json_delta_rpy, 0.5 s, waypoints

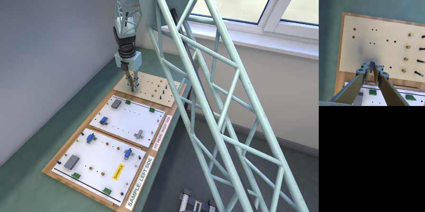R 656 664 63, 0 0 -100, 0 -100 0, 15. Camera 51 239 750, 58 24 -78, 38 -93 0

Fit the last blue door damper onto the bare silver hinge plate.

{"arm": {"position": {"x": -68.1, "y": -44.0, "z": 45.4}, "grip": 0.00}}
